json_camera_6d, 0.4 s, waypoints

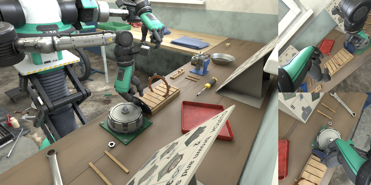R -1 17 613, 51 53 68, -55 81 -22, 4, tips 15 34 124, 16 62 126, 7 44 73, -10 40 65, -21 39 59. L 47 -187 680, 0 85 52, -62 -41 67, 25, tips 16 -19 107, 16 -75 108, 6 -43 74, -10 -40 66, -21 -39 60. Base. Camera 436, 0 -84 -54
{"right": {"position": [-0.001, 0.017, 0.613], "rotation": [0.660, 0.261, -0.704, -0.551, 0.806, -0.217], "gripper": 0.004, "thumb": [0.015, 0.034, 0.124], "index": [0.016, 0.062, 0.126], "middle": [0.007, 0.044, 0.073], "ring": [-0.010, 0.040, 0.065], "little": [-0.021, 0.039, 0.059]}, "left": {"position": [0.047, -0.187, 0.680], "rotation": [-0.786, 0.326, -0.525, -0.618, -0.409, 0.672], "gripper": 0.025, "thumb": [0.016, -0.019, 0.107], "index": [0.016, -0.075, 0.108], "middle": [0.006, -0.043, 0.074], "ring": [-0.010, -0.040, 0.066], "little": [-0.021, -0.039, 0.060]}, "base": [0.000, 0.000, 0.000]}

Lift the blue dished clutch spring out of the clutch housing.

{"right": {"position": [-0.003, 0.021, 0.611], "rotation": [0.659, 0.261, -0.706, -0.550, 0.807, -0.215], "gripper": 0.000, "thumb": [0.017, 0.058, 0.116], "index": [0.019, 0.039, 0.117], "middle": [0.007, 0.044, 0.071], "ring": [-0.010, 0.040, 0.062], "little": [-0.020, 0.039, 0.056]}, "left": {"position": [0.047, -0.187, 0.680], "rotation": [-0.786, 0.327, -0.525, -0.618, -0.411, 0.670], "gripper": 0.026, "thumb": [0.016, -0.019, 0.107], "index": [0.016, -0.075, 0.108], "middle": [0.006, -0.043, 0.074], "ring": [-0.010, -0.040, 0.066], "little": [-0.022, -0.039, 0.059]}, "base": [0.000, 0.000, 0.000]}
